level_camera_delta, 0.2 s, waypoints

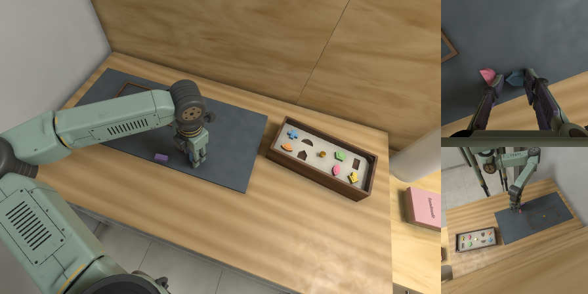R -51 623 325, 0 100 0, 71 0 -70, 42. Base. Camera 660, 5 87 49, 100 -5 0

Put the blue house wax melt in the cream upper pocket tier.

R500501500500500500460
